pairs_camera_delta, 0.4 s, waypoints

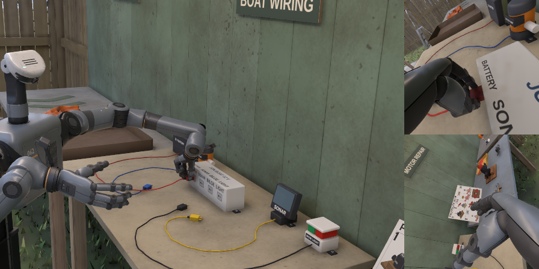R -221 110 1298, 78 -14 61, 58 54 -61, 96, tips 17 -13 122, 29 106 123, 6 107 125, -18 107 121. L -64 182 2230, 7 91 41, 63 28 -73, 16, tips 16 -32 123, 25 -67 126, 6 -61 125, -14 -43 56. Base. Camera 858, 3 -96 -28

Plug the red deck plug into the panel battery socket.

R: position x=+0 y=+0 z=+0 rotation rx=-0.1 ry=-0.1 rz=+0.2 | L: position x=+15 y=+0 z=+2 rotation rx=-0.3 ry=+1.0 rz=-1.1 grip=-14 thumb thumb_x=+6 thumb_y=-39 thumb_z=-19 index index_x=-2 index_y=+26 index_z=-9 middle middle_x=+0 middle_y=+21 middle_z=-11 ring ring_x=+0 ring_y=+1 ring_z=+0 | base forward=+0 left=+0 turn_left=+0.0
